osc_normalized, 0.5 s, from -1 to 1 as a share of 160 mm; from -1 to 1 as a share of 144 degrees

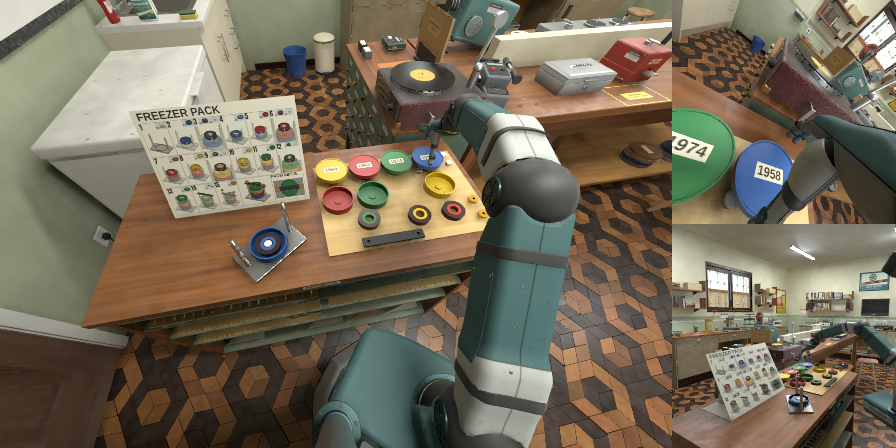R 738 258 893, 0 0 -100, 94 33 0, 96, tips 15 -19 119, 21 113 120, 4 113 121. Base. Head 30 56. Camera 2 208 1421, 49 28 -83, 49 -87 0

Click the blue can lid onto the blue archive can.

[0.003, 0.002, -0.164, 0.000, 0.000, 0.000, -1.00, 0.000, 0.000, 0.000, 0.000, 0.000, 0.000, 0.000, 0.000, 0.000, 0.000, 0.000, 0.000, 0.000, 0.000]
